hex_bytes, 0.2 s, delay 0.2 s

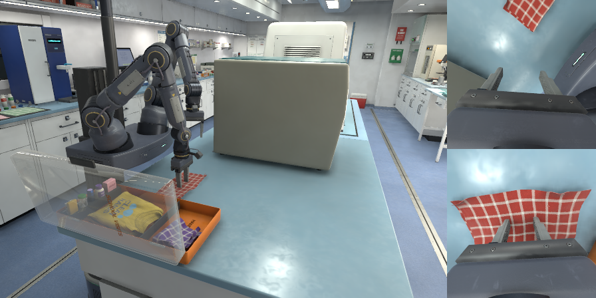R -171 564 1112, 0 100 0, -38 0 -92, 50. L -151 419 1347, -3 100 -8, -99 -4 -13, 79. Base. Camera 579, 1 34 94, 100 -2 0

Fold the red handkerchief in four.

7FF80182D8008008008C180080080080080080047B800800800
